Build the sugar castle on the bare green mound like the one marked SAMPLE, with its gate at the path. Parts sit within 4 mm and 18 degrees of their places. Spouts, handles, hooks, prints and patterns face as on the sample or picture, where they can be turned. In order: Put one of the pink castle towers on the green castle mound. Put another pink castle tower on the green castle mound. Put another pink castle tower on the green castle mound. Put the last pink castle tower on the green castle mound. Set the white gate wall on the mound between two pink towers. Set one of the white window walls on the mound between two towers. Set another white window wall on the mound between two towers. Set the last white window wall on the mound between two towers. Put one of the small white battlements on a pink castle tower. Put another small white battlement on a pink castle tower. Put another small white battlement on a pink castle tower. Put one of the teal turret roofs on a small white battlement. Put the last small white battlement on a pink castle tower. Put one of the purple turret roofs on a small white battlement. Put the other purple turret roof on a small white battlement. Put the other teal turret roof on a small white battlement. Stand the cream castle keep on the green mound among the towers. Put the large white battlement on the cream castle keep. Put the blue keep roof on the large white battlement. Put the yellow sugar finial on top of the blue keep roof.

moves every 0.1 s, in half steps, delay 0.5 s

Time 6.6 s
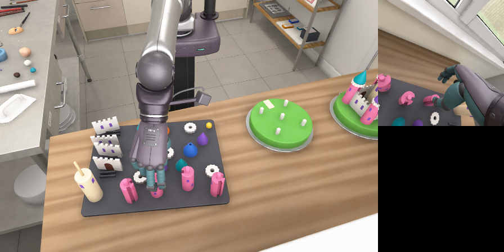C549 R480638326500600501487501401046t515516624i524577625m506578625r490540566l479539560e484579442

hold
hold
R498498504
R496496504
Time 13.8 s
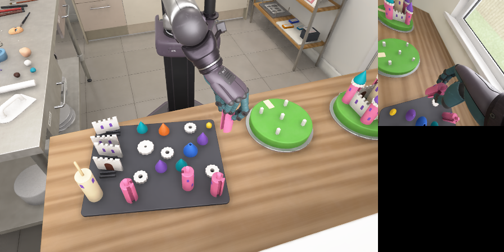C549 R525628369500600500588500452026t515525624i524565625m506567625r490542556l478542551e472559461

R572506557500450500500
R572508559500450500500
R572508557502448498500
R572506557502448498500
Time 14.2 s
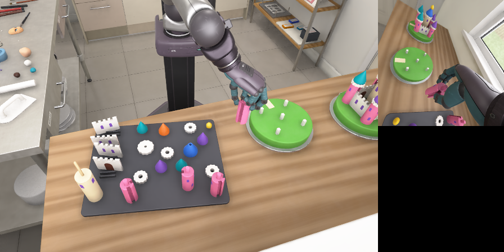C549 R537629377500600500598500479026t515525624i524565625m506567625r490542556l478542551e473561459

R572506557502448498500
R572506557500450500500
R572506559500450500500
R572506559500450500500
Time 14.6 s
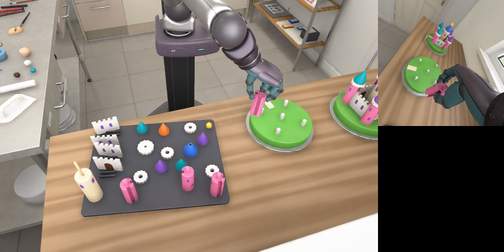C549 R549631386500600500600501507026t515525624i524565625m506567625r490542556l478542551e477564455

R572508557500448500500
R570510555500450500500
R566516553500450500500
R556518548500458498500
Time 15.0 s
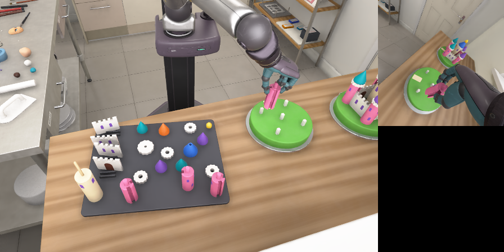C549 R562632395500600500594500535026t515525624i524565625m506567625r490542556l478542551e483568451

R541522537500470498500
R524518524500482500500
R511512513
hold
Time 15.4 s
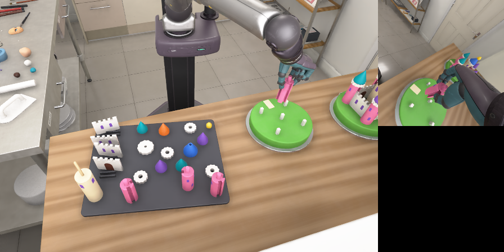C549 R574634404500600500580500560026t515525624i524565625m506567625r490542556l478542551e492573447

hold
hold
hold
Rt500516496r500498501
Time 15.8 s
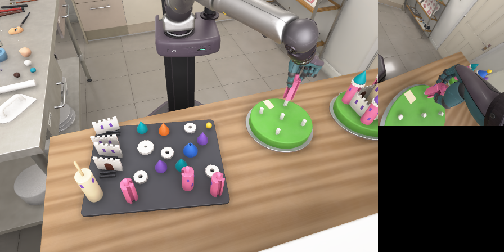C549 R579637408500600500571500571026t515525624i524565625m506567625r490542556l478542551e498576445

hold
R498496502
Rr500498501
hold
Rr500498501
hold
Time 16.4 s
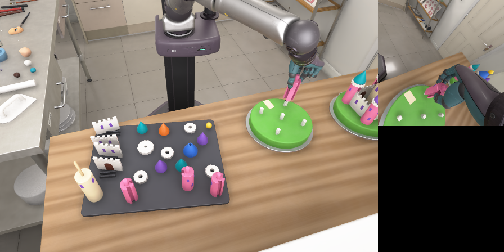C549 R579638408500600500571500571026t515525624i524565625m506567625r490541557l478542551e498576445

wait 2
R496500504500502498500
R494502506498502496500
R492504507498504494500
R492506507498504494500
R494510506
R496512504
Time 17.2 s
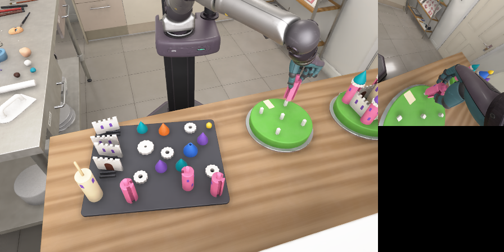C549 R580638408500600500571500571026t514525624i524565625m506567625r490538558l478542551e498576445

R498516504
R498518502
R498524502
R498528502
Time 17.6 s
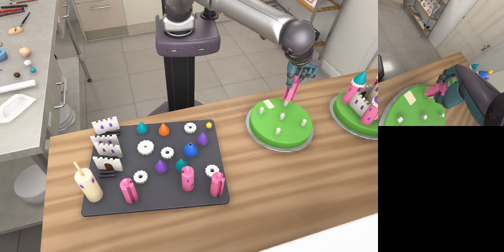C549 R579639409502600499572499569026t514525624i524565625m506567625r490538558l478542551e495575446

R498528502
R496524502
hold
hold
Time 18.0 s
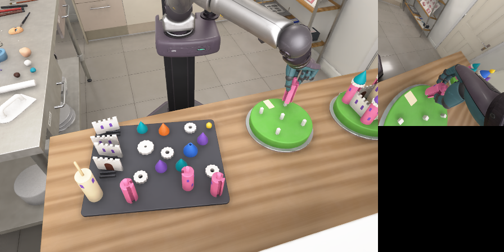C549 R579642409503600499572499569026t514525624i524565625m506567625r490538558l478542551e495576445

hold
R498498502
hold
hold
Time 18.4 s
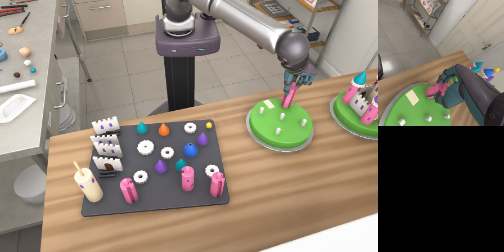C549 R579647409503600499572499569026t514525624i524565625m506567625r490538558l478542551e494577444

Rt500508498i499497499m500495498
Rt500499500i500499500m500499500
Rt500498500i500502500m500502500
Rt500496500i500504500m500504500
Rt500492500i500510500m500510500r500500502l500499501
Rt501493500i500510500r500501505l501497503
Rt501496500r500501504l500499504
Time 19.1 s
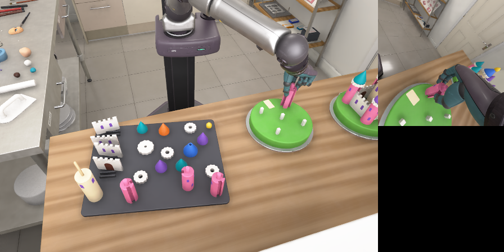C549 R579647409503600499572499569027t514525624i524566625m506567625r490538558l478542551e494577444

Rm500501499l500499503
R498490502r500500502l500499506
R498474502r500500502
R496450500500504500500t500501500
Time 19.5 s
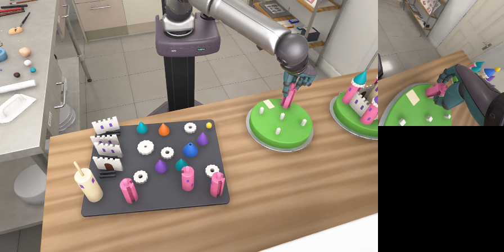C549 R579647409503600499572499569041t514518624i524573625m506575626r490538559l478541551e494577444

R492428497500508500500r500501501
R477422482500518500500r500501501
R451430461500532500500
R427448439500542500500r500501501
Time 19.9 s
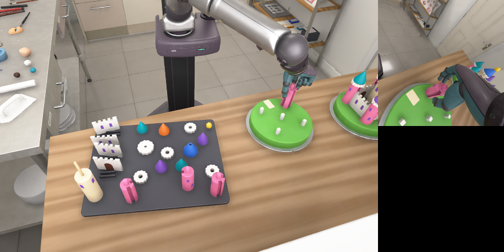C549 R579647409503600499572499569047t515516624i524577625m506577625r490539563l478539557e494577444

R411468426500548500500
R404486419502548500500
R404498417502548500500
R404504417502550500500
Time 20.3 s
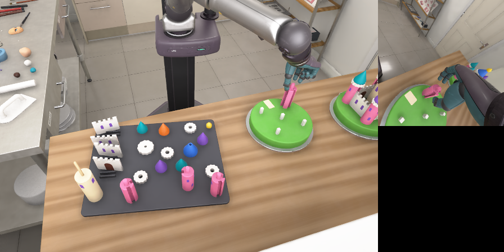C549 R577636408503600499576499565046t515517624i524577625m506577625r490539565l478539559e492572447

R402506417500550500500
R402506417500550500500
R402506417500550500500
R402506417500550500500
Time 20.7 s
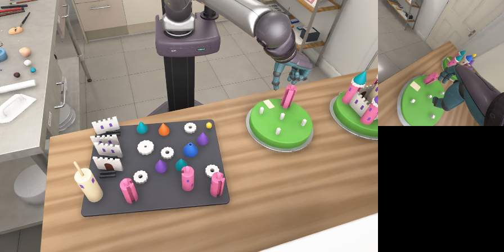C549 R564631396502600499590499543046t515517624i524577625m506577625r490540566l478539559e483569450

R402508417500550502500
R402506417500548502500
R402506417500548502500
R402506415500550500500
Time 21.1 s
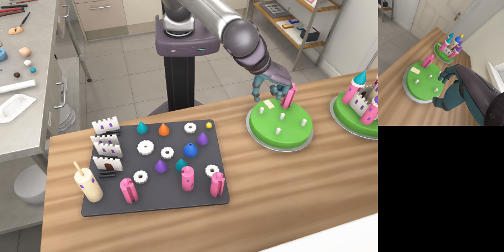C549 R548632382502600499599498516046t515517624i524577625m506577625r490540566l478539559e476569450

R404508417500550500500
R404506417500550500500
R404508417500548500500
R404506417500548500500
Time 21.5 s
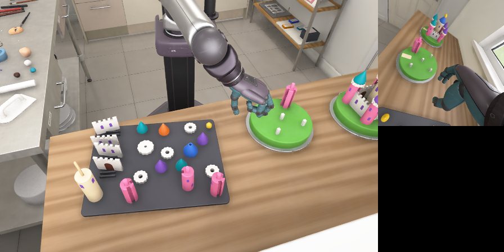C549 R532634369501600499599499489046t515517624i524577625m506577625r490540566l478539559e472570450

R404508419500548502500
R412510424500546502500
R423516433500542502500
R440520448500532500500
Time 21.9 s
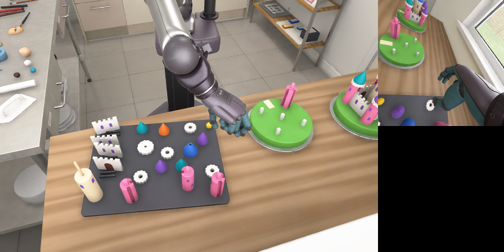C549 R517635355501600500592499462046t515517624i524577625m506577625r490540566l478539559e469574447

R460524467498520500500
R477522482498510500500
hold
hold
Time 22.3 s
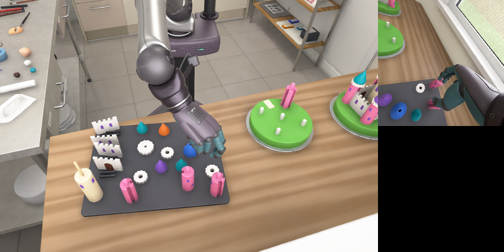C549 R501637342500600500579500439046t515517624i524577625m506577625r490540566l478539559e469580443

R498500502
hold
hold
hold
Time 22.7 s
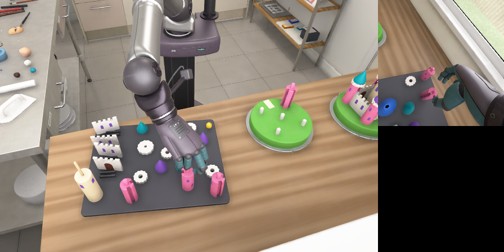C549 R495641336500600500571500430046t515517624i524577625m506577625r490540566l478539559e468584441

hold
R500514502500504500500
R498532502500506500500
R498552502500506500500
R498560504500506500500
R500556504
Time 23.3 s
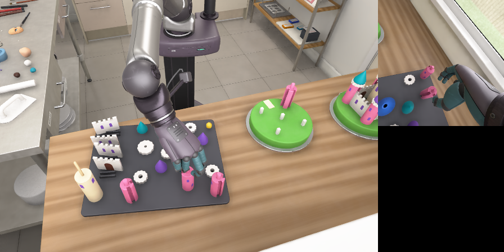C549 R494641336500600500571500430046t515517624i524577625m506577625r490540566l478539559e468584441

R500544504
R500528502
hold
hold
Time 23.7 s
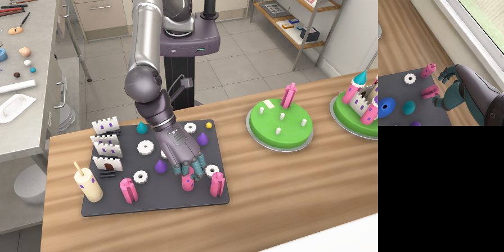C549 R494646336500600500569500428046t515517624i524577625m506577625r490540566l478539559e468584441

hold
hold
Rt500505500i500496500m501496500
hold
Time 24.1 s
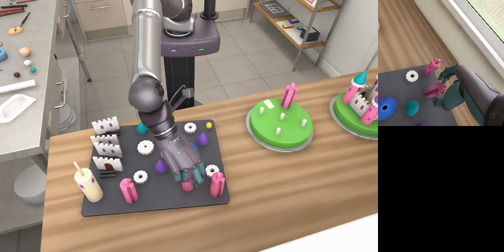C549 R494654336500600500568500427046t515517624i524577625m506577625r490540566l478539559e467585441

Ri500496500m500496500
Rt500503500i500496500m500496500
Rt500503500m500496500
Rt500503500i500497500m500496500
Rt500503500i500496500m500496500
Rt500504500m500496500
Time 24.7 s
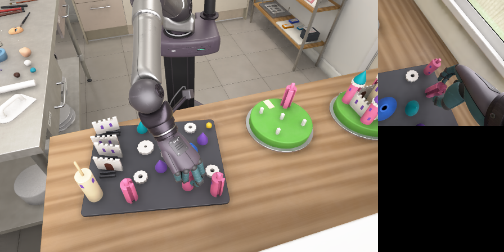C549 R494654336500600500568500427038t515521624i524574625m507574625r490540566l478539559e467585440

Rt500499500i500497500m500501500
Rt500501500i500501500m500501500
Rt501507499i500498500m500497499r500500499l501500499
Rt501514497i499495499m500493498r500500497l501500497
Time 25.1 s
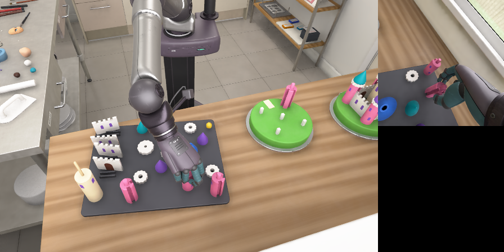C549 R494654336500600500568500427031t515523624i524570625m506569625r490540566l478539559e467585440

R500490502t501512497
R500472504500498500500t501512497i499494498r500500497l501500497
R511450509500496500500m499493498r500500497l501501497
R525432516500494500500t501512497
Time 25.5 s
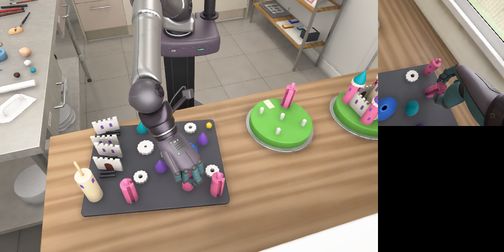C549 R494654336500600500568500427031t515523624i524568625m506569625r490540566l478539559e467585440

R550426531500492500500i499494499r500500497l500500498
R577428545500490500500t501515497i499493499m500493498l500500498
R600442559500488500500t501516496i499492499m500492498r500501497
R615456566500488500500i499492498l500501498
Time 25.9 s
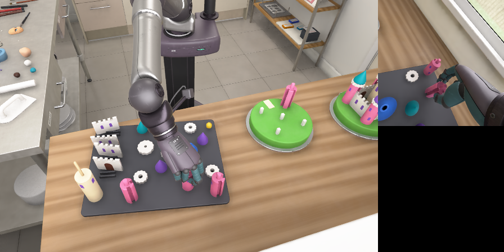C549 R494653336500600500568500427027t515526624i524568625m507568625r490540563l479539556e467585441

R623472569500488500500r499501498
R627482571500488500500r499501499l500501499
R628488573500486500500
R628490573500486500500
